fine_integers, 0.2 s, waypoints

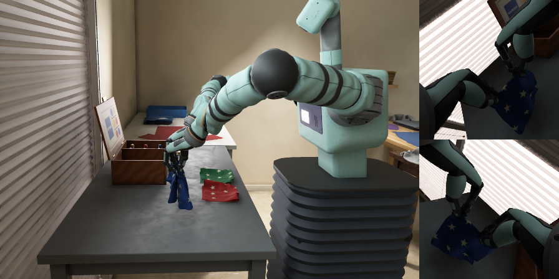R 529 1 159, 0 23 -97, 98 18 4, 0, tips 13 30 105, 18 41 105, 4 43 104. L 530 75 158, -1 -22 -98, -98 19 -4, 0, tips 14 -30 105, 19 -42 105, 4 -43 105. Base. Camera 520 1014 478, -9 -97 -24, -100 8 3
52881,128,15886,-18999,-22991,-2695,0,1328,3002,10511,1801,4107,10517,389,4326,10440,52991,7527,15781,18972,-23029,2512,0,1373,-3049,10508,1937,-4184,10545,422,-4338,10471,0,0,0

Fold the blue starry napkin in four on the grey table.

54819,-1580,16051,-19024,-23006,-2699,0,1518,5220,9628,1580,2627,9791,341,3879,10258,54875,6056,16011,18986,-23049,2556,0,1531,-5202,9639,1559,-2704,9880,421,-3823,10212,-4,-11,0
